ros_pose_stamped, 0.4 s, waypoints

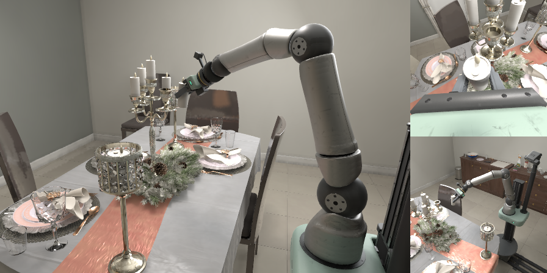R 594 -361 474, 77 -30 -55, -37 -93 0, 40. Base. Camera 209 733 680, 24 -92 -31, -97 -26 2
pose: {position: {x: 0.5941, y: -0.3605, z: 0.4741}, orientation: {x: 0.866, y: -0.164, z: 0.464, w: 0.088}}
gripper: {position: 0.0397}
base: {forward: 0.0000, left: 0.0000, turn_left: 0.000}

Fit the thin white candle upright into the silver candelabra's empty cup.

pose: {position: {x: 0.6656, y: -0.4276, z: 0.5409}, orientation: {x: 0.839, y: -0.258, z: 0.458, w: 0.142}}
gripper: {position: 0.0297}
base: {forward: 0.0000, left: 0.0001, turn_left: 0.000}
